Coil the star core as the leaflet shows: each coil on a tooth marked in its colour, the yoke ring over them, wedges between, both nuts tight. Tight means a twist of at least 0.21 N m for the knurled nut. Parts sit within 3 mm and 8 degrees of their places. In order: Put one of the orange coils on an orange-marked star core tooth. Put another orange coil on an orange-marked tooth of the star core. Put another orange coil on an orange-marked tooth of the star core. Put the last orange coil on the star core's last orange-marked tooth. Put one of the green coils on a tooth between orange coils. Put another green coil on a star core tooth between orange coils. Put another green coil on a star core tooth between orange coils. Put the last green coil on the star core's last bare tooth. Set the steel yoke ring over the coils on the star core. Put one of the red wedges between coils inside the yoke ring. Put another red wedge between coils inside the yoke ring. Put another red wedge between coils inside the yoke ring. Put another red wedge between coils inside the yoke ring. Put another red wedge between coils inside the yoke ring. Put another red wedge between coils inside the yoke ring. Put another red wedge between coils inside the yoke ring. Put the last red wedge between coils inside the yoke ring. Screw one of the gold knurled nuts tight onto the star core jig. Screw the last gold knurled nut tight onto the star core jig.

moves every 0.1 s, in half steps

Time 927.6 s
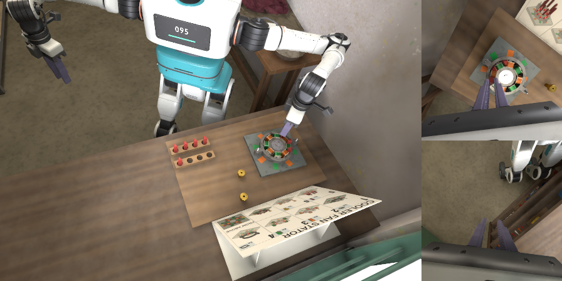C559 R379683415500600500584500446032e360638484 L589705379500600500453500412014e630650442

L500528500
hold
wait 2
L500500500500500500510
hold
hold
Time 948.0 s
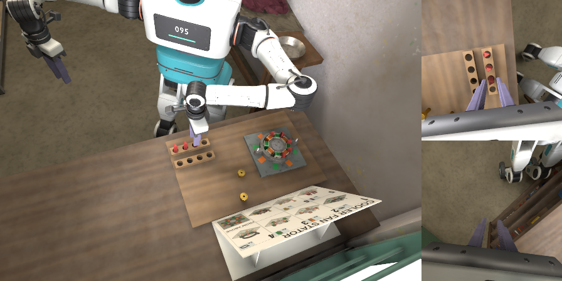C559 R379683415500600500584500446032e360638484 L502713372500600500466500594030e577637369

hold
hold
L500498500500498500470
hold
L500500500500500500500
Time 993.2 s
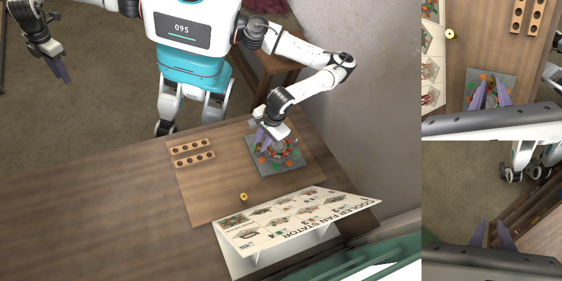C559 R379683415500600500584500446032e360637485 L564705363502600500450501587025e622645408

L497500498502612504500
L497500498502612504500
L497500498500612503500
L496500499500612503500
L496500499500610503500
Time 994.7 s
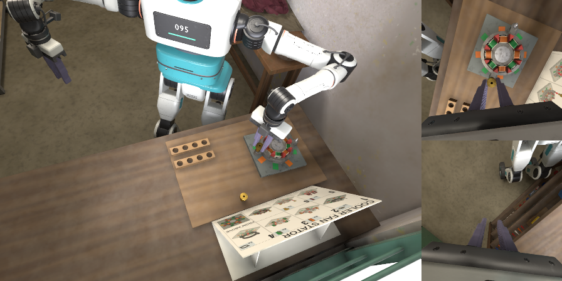C559 R379683415500600500584500446032e360637485 L563705362500600499575499433025e622645409

hold
L500500500502500501511
hold
hold
hold
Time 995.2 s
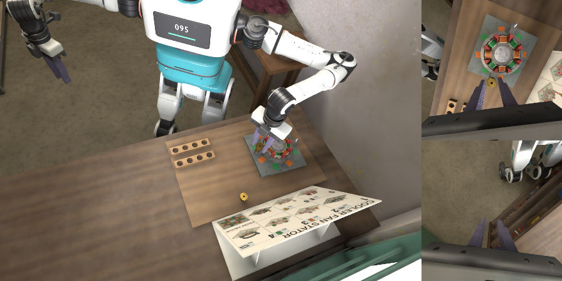C559 R379683415500600500584500446032e360637485 L563705362500600500574500433036e622645409

L499500502500492500500
L500500500500452500500
L500500500500412500500
L500500500500392500500
L500500500500390500500
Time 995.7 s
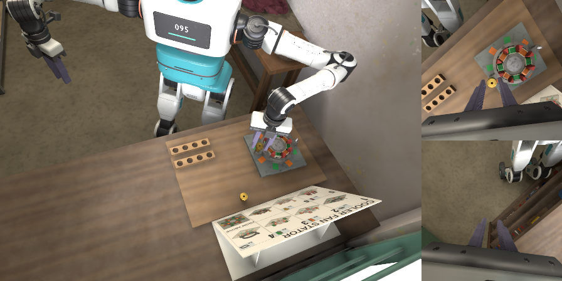C559 R379683415500600500584500446032e360637485 L563705363500600500598500483036e622645409

L500500500501390498500
L500500500501388498500
L500500500500388500500
L500500500500388500500
L500500500500388500500
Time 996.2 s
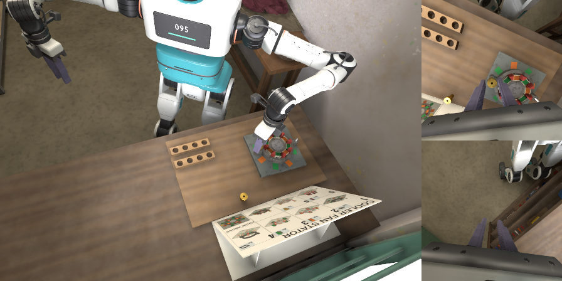C559 R379683415500600500584500446032e360637485 L563705362500600500555500584036e622645409

L500500500498390499500
L500500500500390497500
L500500500500388500500
L500500500500388500500
L500500500500388500500e503494500
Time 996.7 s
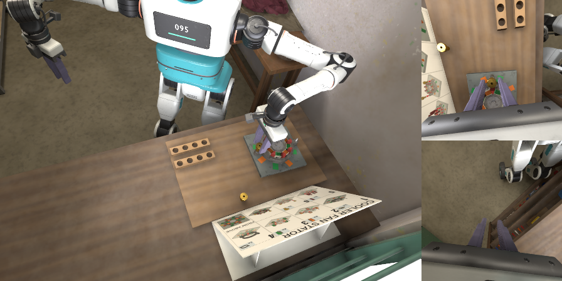C559 R379683415500600500584500446032e360637485 L563705363500600500464500593036e622645409

L498500499500388500500
L500500500500390500500
L500500503501390498500
L500500500500388497500
L498500499498388499500
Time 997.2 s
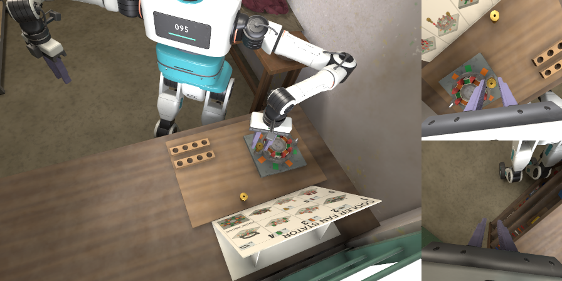C559 R379683415500600500584500446032e360637485 L563705362500600500400500504036e622645408

L500500500500390500500
L502500501500390500500
L500500500501388498500
L500500500501388498500
L500500500500388500500
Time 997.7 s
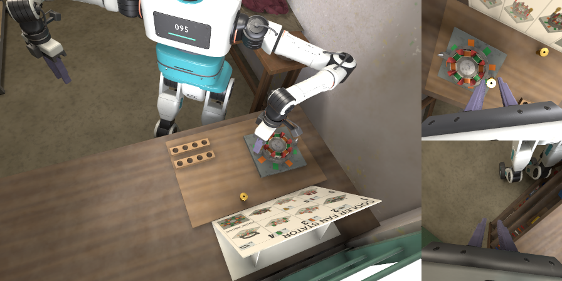C559 R379683415500600500584500446032e360637485 L563705362500600501448500415036e622645408

L500500500498390499500
L500500500500398497464
L500500500501436498500
L500500500500476500500
hold
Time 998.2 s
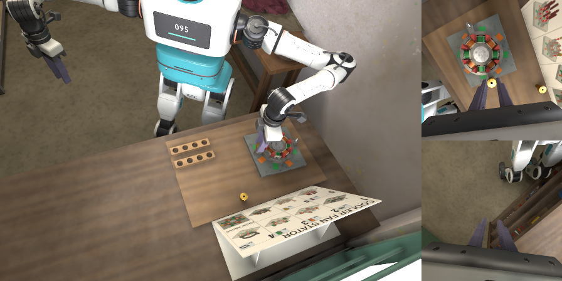C559 R379683415500600500584500446032e360637485 L563705363500600500505500400026e622645408

hold
hold
L500500500500508500500
L500500500500548500500
L500500500502590501500
L500500500500608503500e503494500
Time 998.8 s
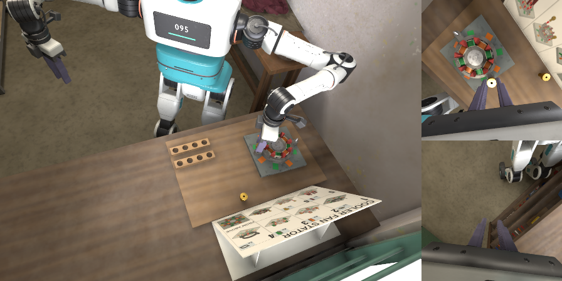C559 R379683415500600500584500446032e360637485 L563705363500600500471500404025e622645408

L500500497500610503500
L500500497500610500500
L500500497499612502500
L500500497499612502500
L500500497499612502500
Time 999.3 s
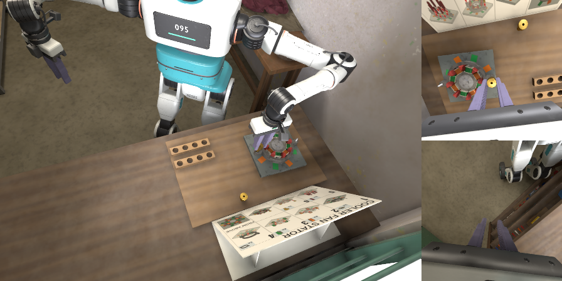C559 R379683415500600500584500446032e360637484 L564705363500600500405501468025e622645408

L500500497499612502500
L498500496500612503500
L497500498500610503500
L497500498500610503500
L497500498500612503500
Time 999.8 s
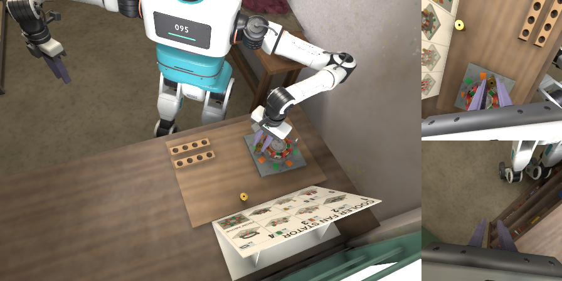C559 R379683415500600500584500446032e360637484 L564705363501600500433501574025e622645408

L497500498500612503500
L497500498500612503500
L497500498502612504500
L497500498502612504500
Re502500501 L496500499502612501500e500494500
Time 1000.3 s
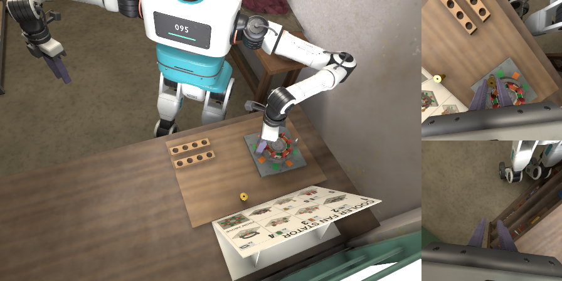C559 R379683415500600500584500446032e360637484 L564705363501600500522500598025e622645409

L496500499502610501500
L497500500502610501500
L497500500502612501500
L497500500502612501500
L497500500502612501500
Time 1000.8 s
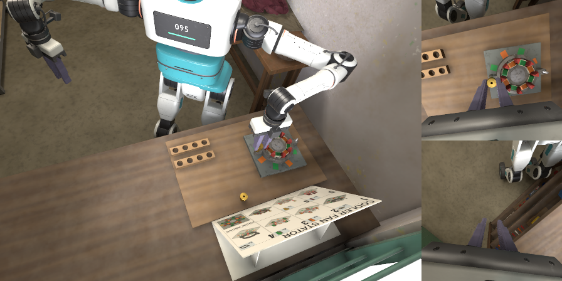C559 R379683415500600500584500446032e360637485 L564705362501600499598500519025e622644409

L497500500502612501500
L497500500502612501500
L497500500502604501500
L497500500502564501500
L500500500502522501500
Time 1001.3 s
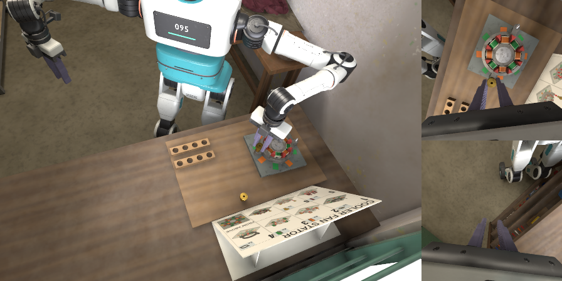C559 R379683415500600500584500446032e360637485 L563705362501600500575499434025e622645408

hold
hold
L500500500500500503511
hold
hold
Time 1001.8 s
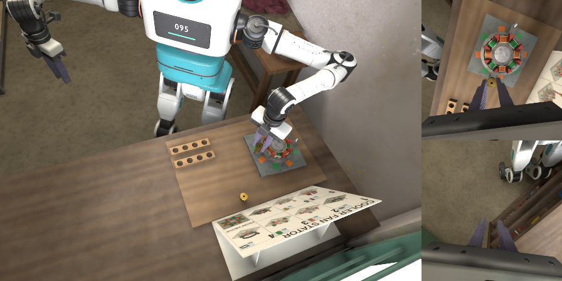C559 R379683415500600500584500446032e360637485 L563705362500600500574500433036e623645409

hold
L500500500500492500500
L499500502501452498500
L499500502501410498500
L500500500500392500500
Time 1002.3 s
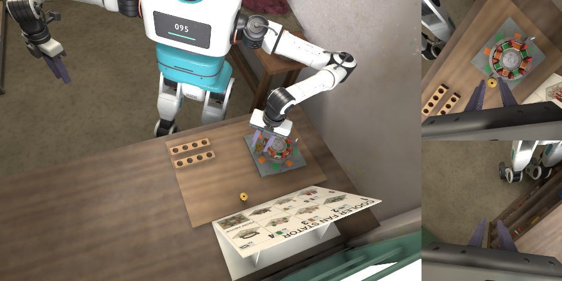C559 R379683415500600500584500446032e360637485 L563705363500600500596500473036e622645408

L500500500500388500500
L500500500500386500500
L500500500500386500500
L500500500500388500500
L500500500501388498500
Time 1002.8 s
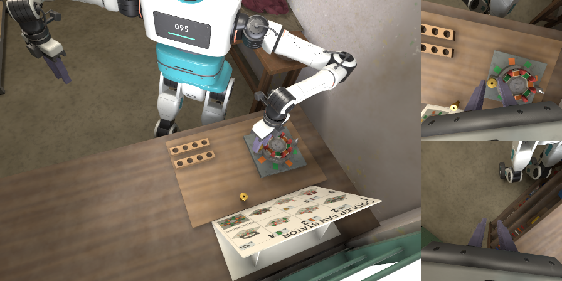C559 R379683415500600500584500446032e360637485 L563705363500600500570500571036e623645409

L500500500501388498500
L500500500498388499500
L500500500498388499500
L500500500500386500500
L498500499500386500500
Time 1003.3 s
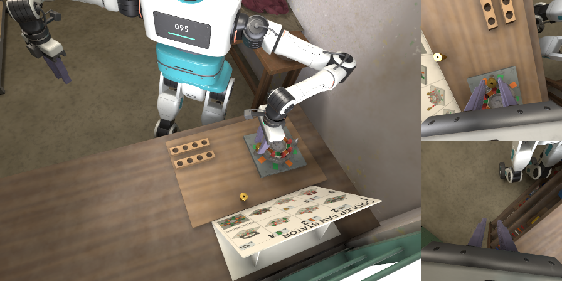C559 R379683415500600500584500446032e360637485 L563705363500600500471500596036e622645409

L500500500500388500500
L500500500500388500500
L500500500500388500500
L500500500501388498500
L500500500500386497500
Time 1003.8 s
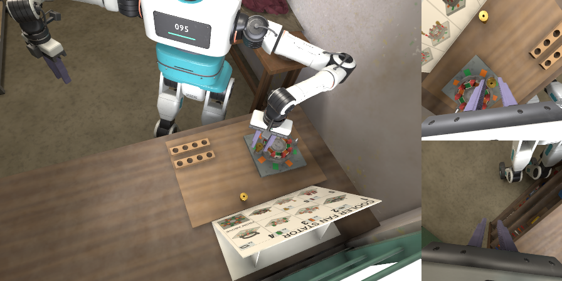C559 R379683415500600500584500446032e360637485 L563705363500600500405500531036e622646408

L500500500498386499500
L500500500500388500500e503490500
L500500500500388500500
L500500500501394498464
L500500500501434498500
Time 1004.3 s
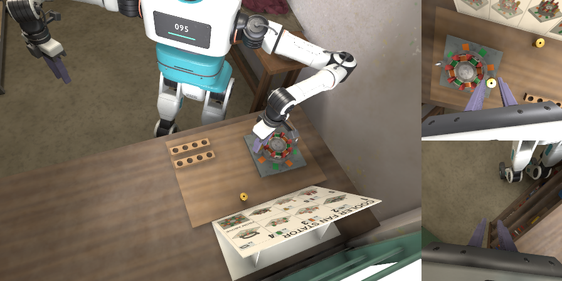C559 R379683415500600500584500446032e360637485 L563706363500600501430500428036e622645409

L500500500
L500500500
hold
L498500499499500502500
L498500499499508502500
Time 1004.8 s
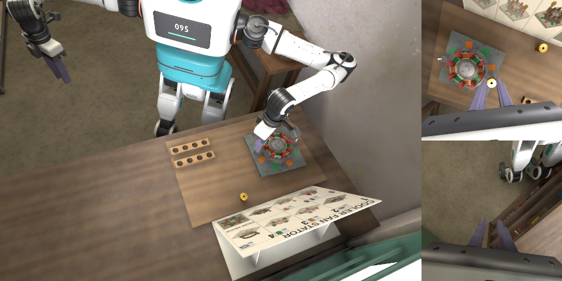C559 R379683415500600500584500446032e360637484 L564705363500600501433501426025e622645408

L498500499499544502500
L498500499499584502500
L498500499499602502500
L498500499500604503500
L498500499500604503500
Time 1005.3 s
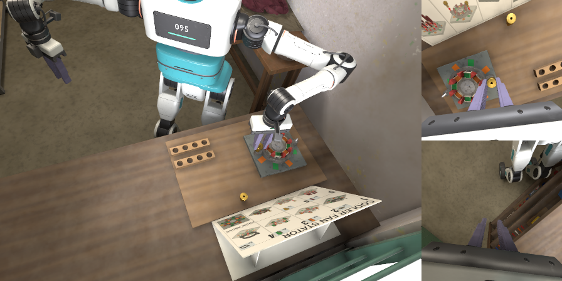C559 R379683415500600500584500446032e360637485 L564705363501600500400501499025e622645408

L498500499500606503500
L498500499500606503500
L498500499500604503500
L498500499500604503500
L498500499500606503500
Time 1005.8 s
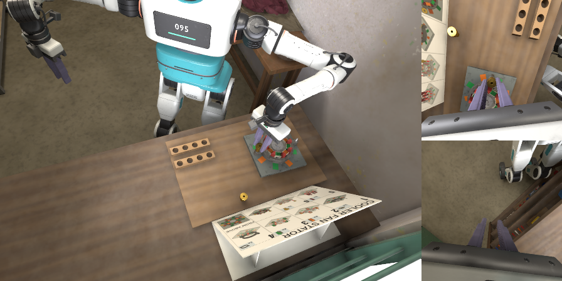C559 R379683415500600500584500446032e360637485 L564706363501600500437501577025e622645408

L498500499500606503500
L498500499500604503500
L498500499502604501500
L498500499502606501500
L498500499502606501500
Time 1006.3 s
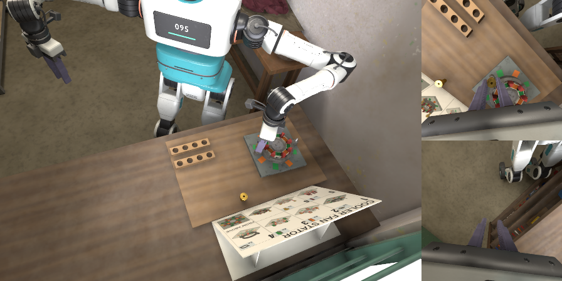C559 R379683415500600500584500446032e360637484 L564706363501600499541501591025e622645409

L498500499502604501500
L498500499502604501500
L498500499502598501500
L498500499502562501500
L498500499502524501500
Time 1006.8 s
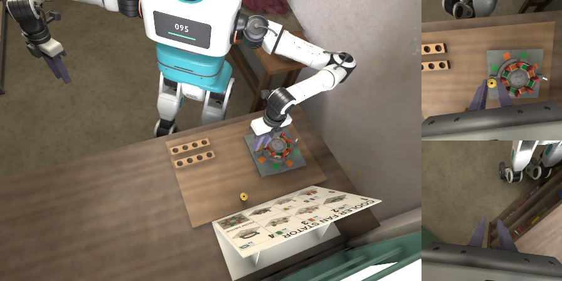C559 R379683415500600500584500446032e360637485 L564706363500600500592500540025e622645409

hold
hold
L498500499500502500513
hold
hold
hold
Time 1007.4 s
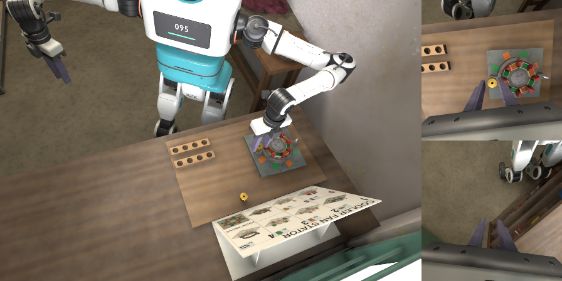C559 R379683415500600500584500446032e360637485 L563706362500600500593500538038e622646408

hold
hold
L497474493500490500504
L493452483500474500500e491498479
L487464464500444500500
L482486446498418499500
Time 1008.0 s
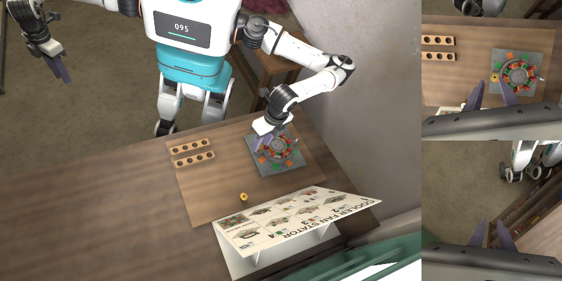C559 R379683415500600500584500446032e360637485 L562699358499600500582501557042e620646404

L480502439501408498500
L480508439501406498500
L480516442498404499500
L480522442498404499500
L480526442498406499500
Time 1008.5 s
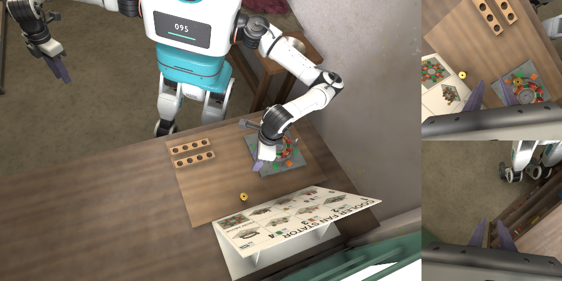C559 R379683415500600500584500446032e360637485 L556701342500600501506499600042e609653391

L480526442498406499500
L479526443498406499500
L479526443498406499500
L480526442497406498500
L482524443497408498500
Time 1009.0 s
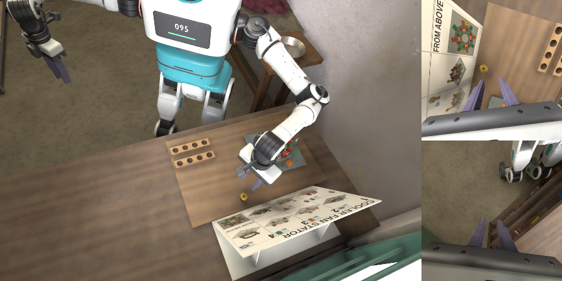C559 R379683415500600500584500446032e360637485 L551709326500600501426500567042e597658382

L483522451498418499500
L486518461497436500500
L493510478497464500500
L499502492
hold
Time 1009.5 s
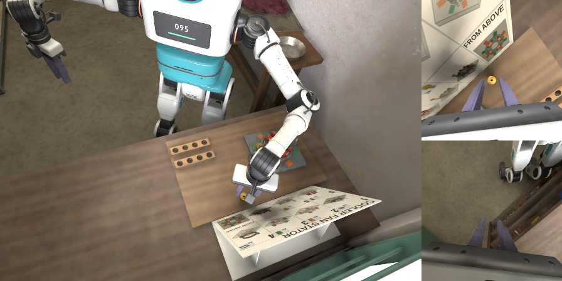C559 R379683415500600500584500446032e360637485 L548712317500600501403500525042e590660377

L500500500498500499500
hold
hold
L502522501
L500542503
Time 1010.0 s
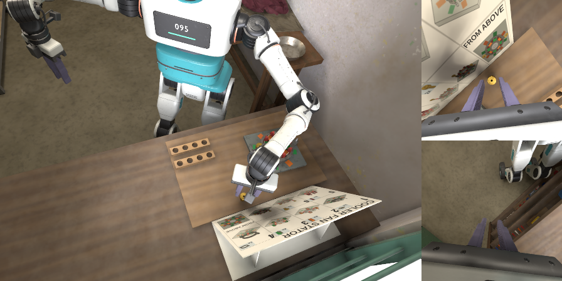C559 R379683415500600500584500446032e360637485 L548714318500600500403500525042e591660378

L500534500
hold
hold
L500498500500500500460
L500498500500500500460
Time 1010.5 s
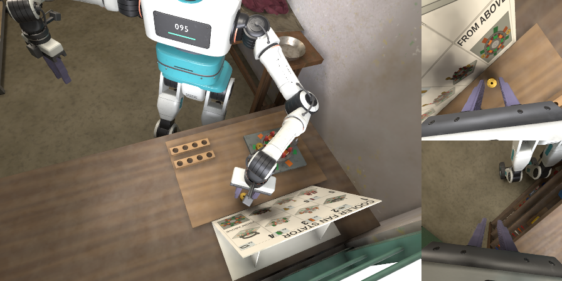C559 R379683415500600500584500446032e360637485 L548718318501600500403500525042e591662378

L500500500500500500460
L500500500500500500460
hold
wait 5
L510474510500488500500
L524450525500470500500
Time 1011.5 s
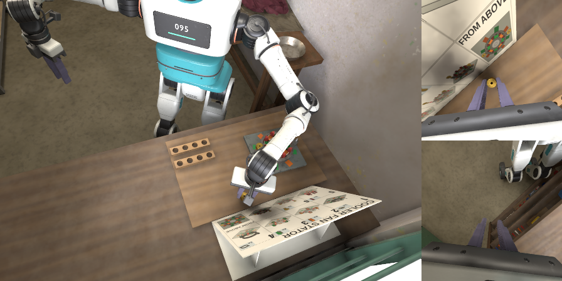C559 R379683415500600500584500446032e360637485 L549716318501600500402501521027e592661379

L545444547500442500500
L564452565502418501500
L573456574502408501500
L573456576503406500500
L573456576503406500500
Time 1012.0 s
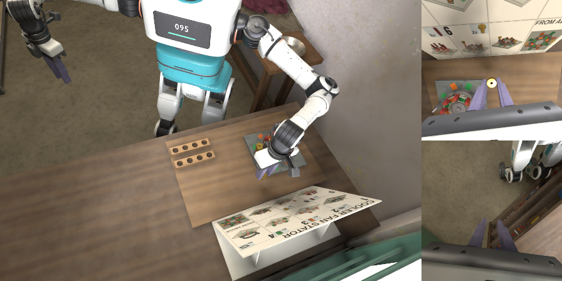C559 R379683415500600500584500446032e360637485 L565703335500600499413499450027e610655393

L574458575503404500500
L576464576503404500500
L575472578503404500500
L577484579503406500500
L578494580502406501500e532412618
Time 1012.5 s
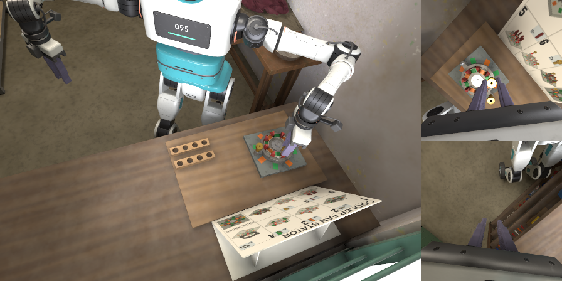C559 R379683415500600500584500446032e360637485 L586695356500600500485500401027e626637419

L578502580500406500500e518422620
L576506576500410500500
L561512563503426500500
L542516544503444500500
L524512522501470498500
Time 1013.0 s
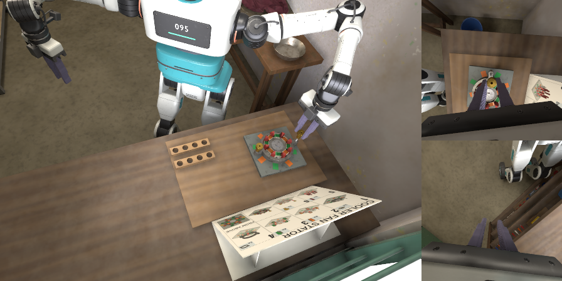C559 R379683415500600500584500446032e360637485 L603697374500600500557500418027e628620445

L510504507500490500500
hold
hold
L500510500
L498520499501502498500
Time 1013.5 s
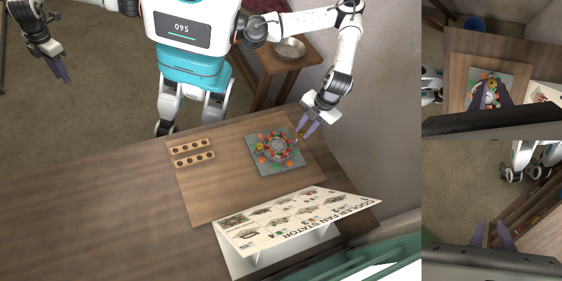C559 R379683415500600500584500446032e360637485 L605699375500600500561500420027e627620446

L498520499
L498514499
L500508500
hold
hold
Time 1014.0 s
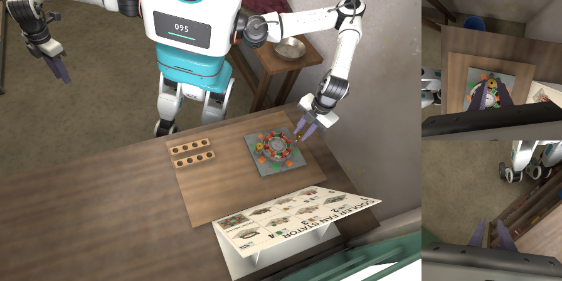C559 R379683415500600500584500446032e360637485 L604702375500600500560500420027e627620445

hold
L502510501
L502518501
hold
L500504500500508500500
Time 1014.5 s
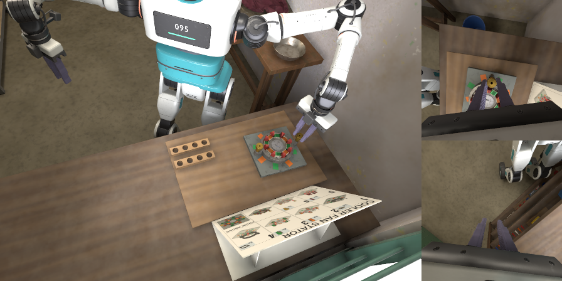C559 R379683415500600500584500446032e360637485 L604705375500600500559500420027e628620444

L501500498500546500500
L501500498500588500500e503510502
L503498500500608500500
L503498500500612500500
L501498498500612500500e503510502
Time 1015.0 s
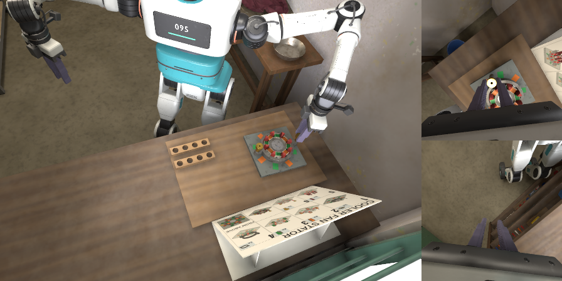C559 R379683415500600500584500446032e360637484 L604705375500600500488500401027e628622444

L501498498499612502500
L501498498499612502500
L502498497500610500500
L502498497500610500500e503510502
L502498497499612502500
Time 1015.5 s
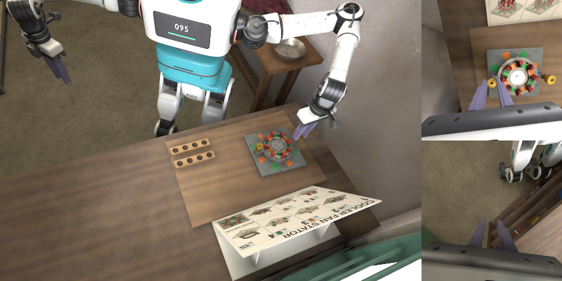C559 R379683415500600500584500446032e360637484 L604705375500600501408500461027e628624445

L502498497499612502500
L501498498499610502500
L500498497499610502500
L500498497499612502500e502510504
L500498497499612502500
